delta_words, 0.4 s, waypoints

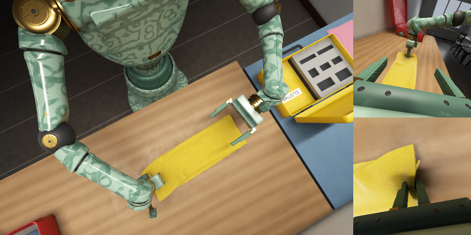R -97 858 -94, 10 99 7, -85 12 -51, 19. L 158 692 101, -79 20 -57, -59 0 81, 110. Base. Camera 874, -1 98 20, 100 1 0

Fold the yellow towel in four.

R right 4 down 3 away 4 tipaway 0 close 9 L near 1 tipaway 0 B500500500
